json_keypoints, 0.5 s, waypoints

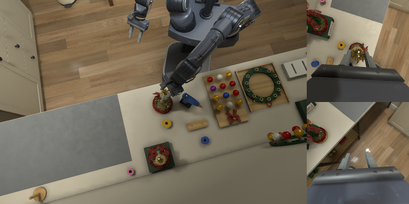R 300 -413 1068, 50 -19 -84, -34 -94 0, 47. L 609 -188 1105, 23 -31 -92, -81 -59 0, 41. Base. Camera 885 -197 2039, -23 -4 -97, -17 99 0
{"right": {"points": [239.9, -391.0, 1168.8, 311.9, -381.8, 1067.6, 289.0, -444.7, 1067.7]}, "left": {"points": [580.9, -149.9, 1215.5, 583.9, -205.5, 1104.9, 633.1, -169.8, 1105.1]}, "base": [0.0, 0.0, 0.000]}

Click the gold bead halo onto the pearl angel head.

{"right": {"points": [240.4, -391.2, 1169.1, 312.2, -381.9, 1067.7, 289.4, -444.8, 1067.9]}, "left": {"points": [581.7, -150.9, 1200.7, 585.5, -204.0, 1089.7, 630.1, -171.7, 1089.4]}, "base": [0.0, -0.1, -0.001]}
